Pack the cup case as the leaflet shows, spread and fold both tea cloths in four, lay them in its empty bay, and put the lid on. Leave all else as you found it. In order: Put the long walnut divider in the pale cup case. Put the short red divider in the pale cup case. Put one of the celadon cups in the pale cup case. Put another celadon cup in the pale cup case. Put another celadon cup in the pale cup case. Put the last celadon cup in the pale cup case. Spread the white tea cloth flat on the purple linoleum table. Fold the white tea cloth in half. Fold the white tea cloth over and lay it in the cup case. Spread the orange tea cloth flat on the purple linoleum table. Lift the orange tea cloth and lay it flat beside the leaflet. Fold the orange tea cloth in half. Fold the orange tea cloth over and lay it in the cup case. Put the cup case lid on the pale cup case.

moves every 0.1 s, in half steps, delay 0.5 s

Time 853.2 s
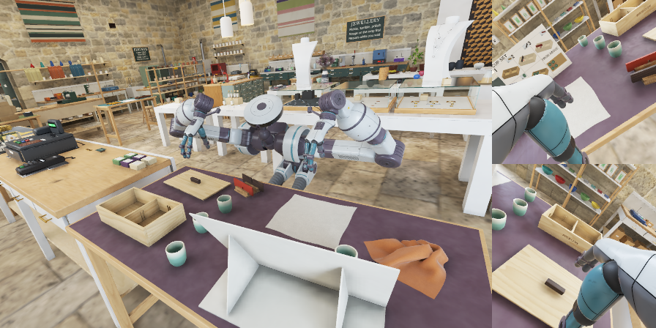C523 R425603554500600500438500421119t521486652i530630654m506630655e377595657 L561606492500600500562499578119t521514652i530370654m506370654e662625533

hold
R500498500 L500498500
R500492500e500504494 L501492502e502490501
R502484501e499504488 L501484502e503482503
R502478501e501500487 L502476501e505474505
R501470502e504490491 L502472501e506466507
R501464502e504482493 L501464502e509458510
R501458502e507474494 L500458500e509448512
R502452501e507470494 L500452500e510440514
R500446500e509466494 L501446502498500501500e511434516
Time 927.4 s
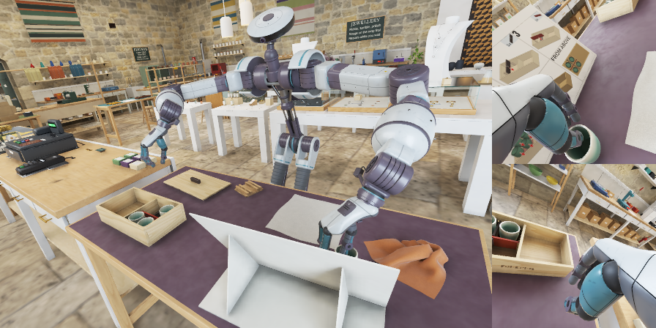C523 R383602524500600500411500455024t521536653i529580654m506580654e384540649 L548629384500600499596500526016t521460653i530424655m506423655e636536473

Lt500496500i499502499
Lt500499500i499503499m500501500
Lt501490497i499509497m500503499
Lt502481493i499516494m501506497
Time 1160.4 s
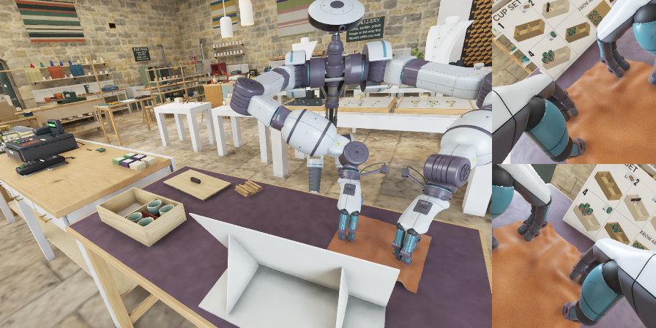C523 R571641419499600499450499413046t521525653i530592655m506591654e496534496 L602641392499600499579501561046t521475653i530409655m506409655e713549467

Ri500495500m500496500 Lt501493500i500506500m500506500
Rt500503500i500495500m500496500 L499504498t500493500i500506500m500506500
Rt500503500i500495500m500496500 Lt500493500i500506500m500506500
Rt500503500i500495500m500496500 Lt500493500i500506500m500506500
Rt500504500i500495500m500496500 Lt500493500i500506500m500506500
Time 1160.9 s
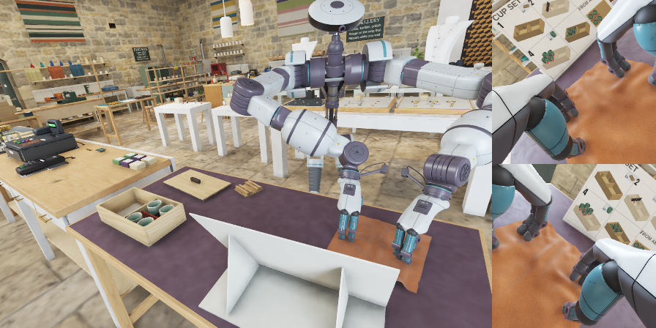C523 R571641419499600499450499413042t521526653i530588655m506589654e496534496 L602640392499600499579501561041t521474654i530412655m506413655e713549467

Rt500504500i500495500m500496500 Lt500493499i500506500m500506500
Rt500504500i500495500m500496500 Lt500492499i500506499m500506499
Rt500504500i500494500m500496500 Lt501493499i500506499m500506499
Rt500505500i500494500m500496500 Li500505500m500506500
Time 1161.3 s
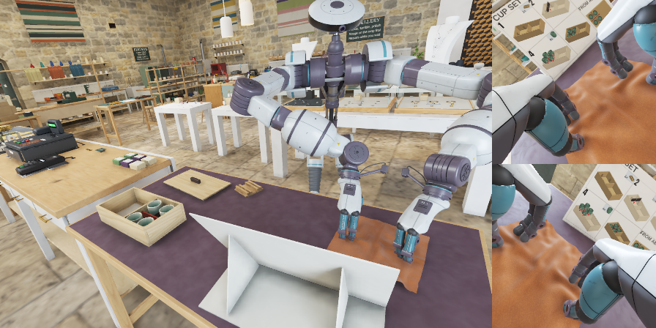C523 R571641419499600499450499413034t521529653i530582655m506584654e496534496 L602640392499600499579501562027t521467654i530419655m506420655e713549467

Ri500494500m500496500 Lt500495500
Rt500505500i500494500m500496500 Lt500496500i500504500m500505500
Rt500505500i500494499m500496500 Lt500496500i500505500m500506500
Rt500505500i500494499m500496500 Lt500495500i500505500
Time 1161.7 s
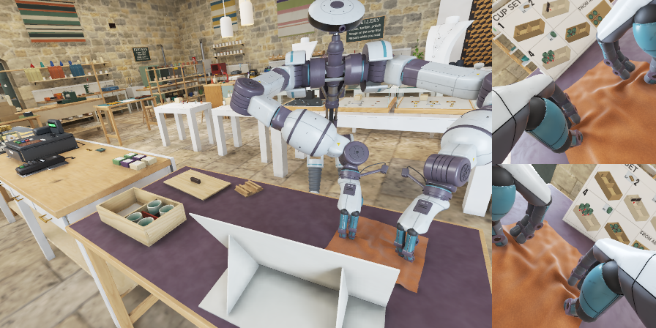C523 R571641419499600499450499413025t521533653i530577655m506579654e496534496 L602640392499600499579501561012t521459653i530427654m506428655e713549467

Rt500505500i500494500m500496500 Lt500495500i500505500m500505500
Rt500505500m500495500 Lt500494499i500506499
Rt500505500i500495499m500495500 Lt501492497m500504498
Rt500505500m500495500 Lt502482494i500512496m500506497
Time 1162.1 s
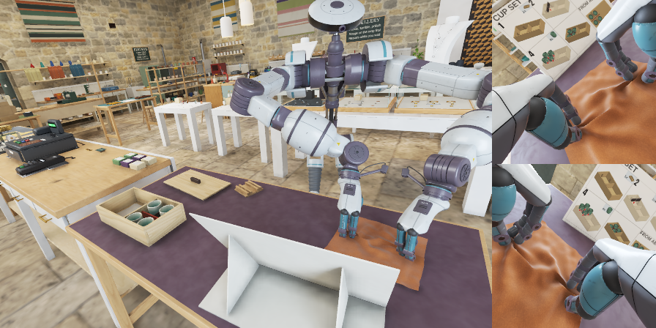C523 R571641419499600499450499413014t521537653i530569655m506574654e496534496 L602640392499600499579501561001t521454653i530432655m506434655e713549467

Rt500506500m500495500 Lt503473489i499518492m501509495
Rt501507500m500495500 Lt504471488i499520491
Rt501508499m500495500 Lt504474489i498519491
Rt501509499
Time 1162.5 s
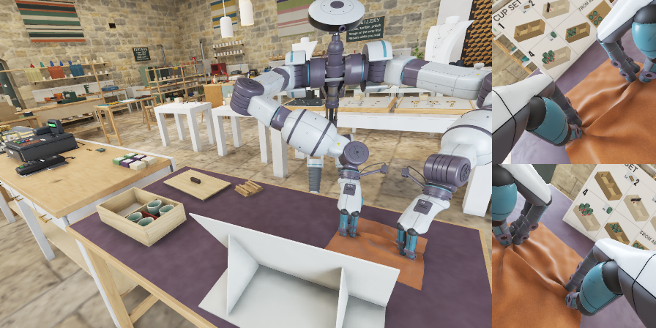C523 R571641419499600499450499413003t521542653i530564655m506569654e496534496 L602640392499600499579501561000t521453654i530435655m506439655e713549467

Rt501509497i499497499m500498499
Rt502520494i499490496m501495497
Rt503529489i499483493m501491495
Rt504532487i499481492m501490495
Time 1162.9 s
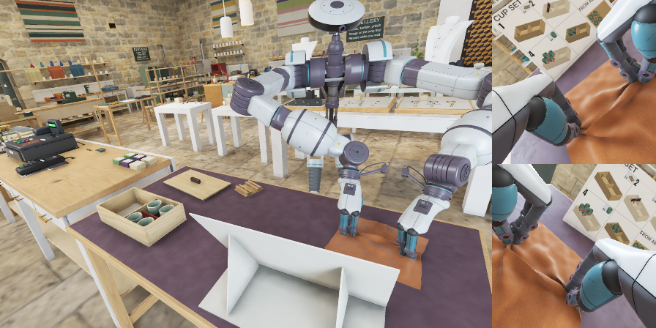C523 R571641419499600499450499413000t521545655i530562655m506563655e496534496 L602640392499600499579502561000t519448652i526436655m506441654e713549467

hold
hold
R498502501 L500500500
R498492501i502482492 L500490500
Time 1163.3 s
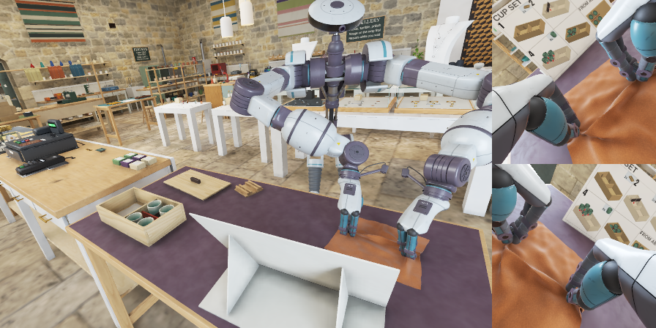C523 R571641419499600499450499413000t521548654i530563655m506562655e496534496 L602641392499600499579502561000t519448652i526435655m506441654e713549467

R498478501 L501476498
R498460499 L501458498e506474498
R500450500 L500452500
R501464502 L499464502
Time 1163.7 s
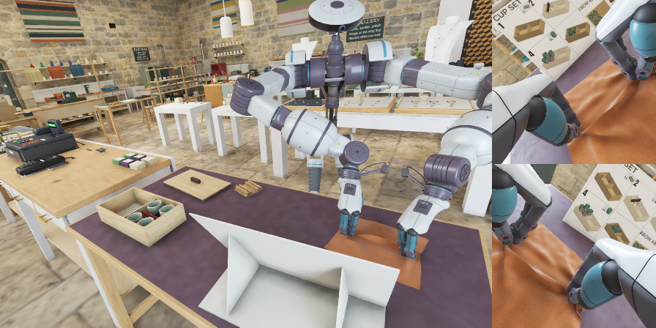C523 R571640419499600499450499413000t518549654i526561654m506561654e496534496 L602641392499600499579502561000t519448652i526435655m506441654e713549467

hold
hold
hold
hold
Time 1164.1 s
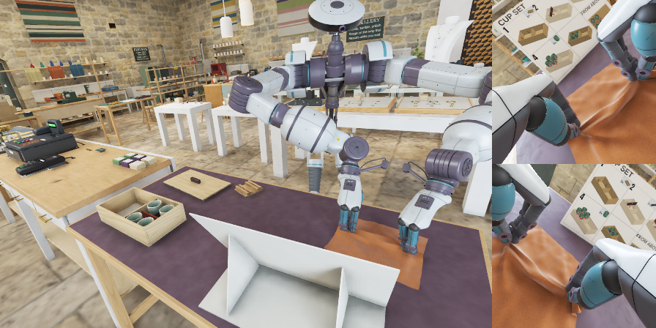C523 R571635418499600499450499413000t520549654i530561654m506560654e495532496 L602635391499600499579502561000t519448652i526435655m506441654e714547467

hold
hold
L498502501
L498502501
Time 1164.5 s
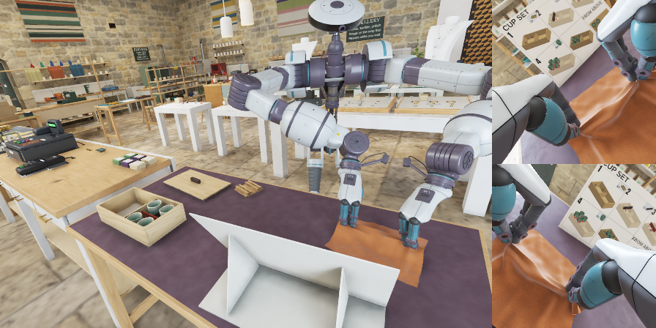C523 R571632419499600499450499413000t520549654i530561654m506560654e494530497 L602632392499600499579502562000t519448652i526435655m506441654e715544468

hold
R498500501
hold
hold
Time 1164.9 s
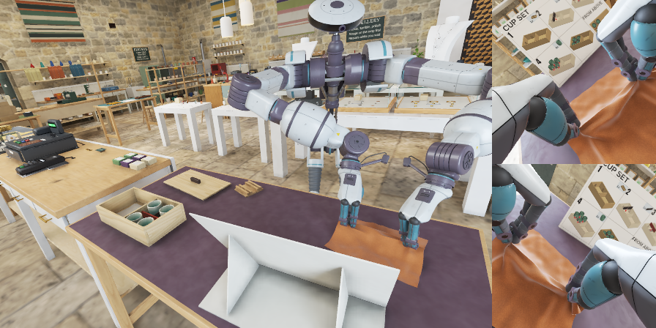C523 R571632419499600499450499413000t520549654i530561654m506560654e494530497 L602632392499600499579502562000t519448652i526435655m506441654e715544467

hold
R495470505e489474505 L493470506500502500500
R489438511499496498500e475454515 L485440512501504498500
R483416515499494498500e467444524 L480416518499506498500
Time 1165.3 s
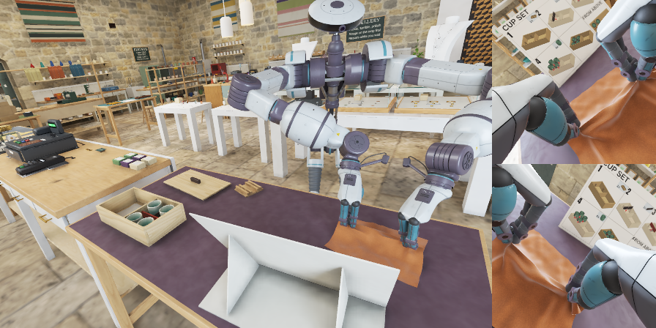C523 R571632419499600499450499413000t520549654i530561654m506560654e494530497 L602632392499600499579501561000t519448652i526435655m506441654e715544467

R481420520502494499500e466450526 L477420523501506498500
R473430524502494499500e459456532 L472428526502504499500
R464438528502492499500e451456540 L463438533502504499500
R446452538502490499500 L452452546502498499500
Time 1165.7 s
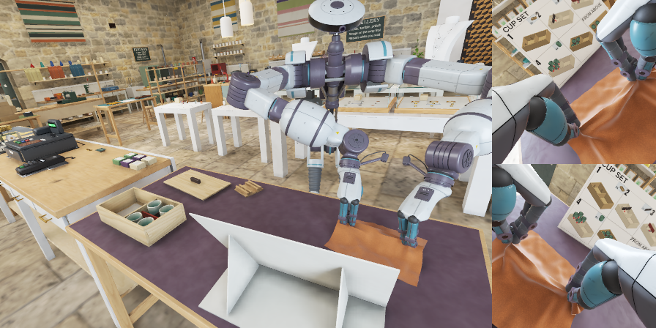C523 R570628419499600499451499413000t520549654i530561654m506560654e494528497 L601629392499600499579501561000t519448652i526435655m506441654e715544467

R435466549502488499500 L443468563502490499500
R424482556502486499500e424486573 L435482572500486500500
R422490557502486499500e424488579 L433490572500486500500
R422496557502486499500e426494585 L435496572500488500500
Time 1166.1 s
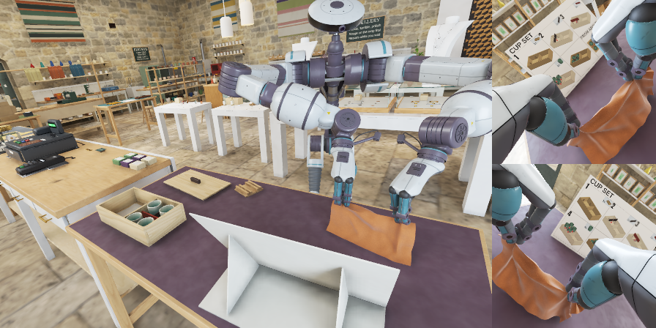C523 R565613424500600499455499411000t520549654i530561654m506560654e486518503 L596613397500600499581501558000t519448652i526435655m506441654e716537467

R424498556502488499500e429498588 L435498572502488499500
R424496556500488500500e432498593 L433498572502488499500
R424498556500488500500e435502597 L433498574500488500500
R422498557500486500500e441504601 L433496572499486498500e444502478
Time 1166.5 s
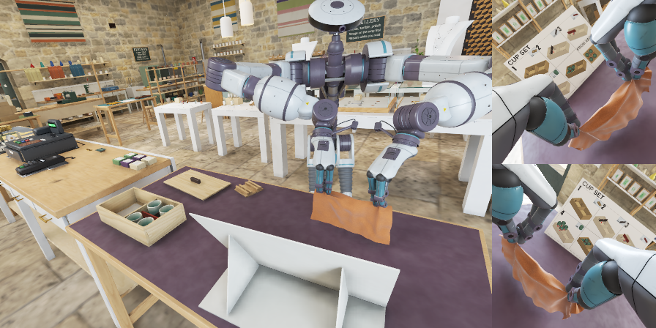C523 R552606434500600499463499407000t520550654i530561654m506560654e472512516 L584606410500600500577501563000t519448652i526435655m506441654e713533465

R424496556502486499500e444506605 L433496574499486498500e435504476
R424494556502488499500e449508609 L431494573500488500500e430504478
R424498556502488499500e453512610 L433498574500488500500e426508479
R426498555500488500500e459514615 L433496572500488500500e420508480
